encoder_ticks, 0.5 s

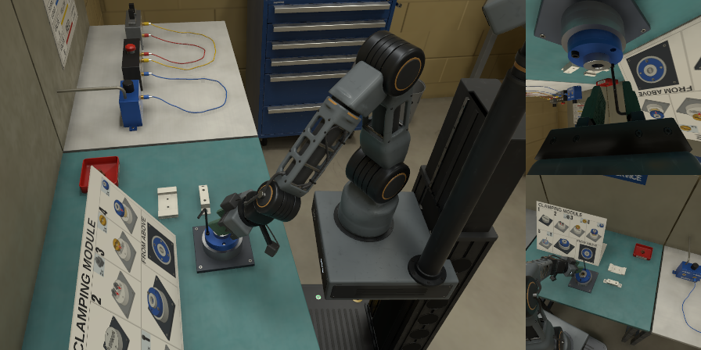R joints -33 5 137 -74 39 119, 430 101 124, 62 -33 -71, 43 90 -3, 30. Torso joints 505. Base. Camera 390 777 903, -5 -73 -68, -100 3 4
1677,2102,3601,1204,2496,3397,30,505,0,0,2048

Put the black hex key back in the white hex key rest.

1677,2112,3604,1191,2494,3413,30,505,0,0,2048
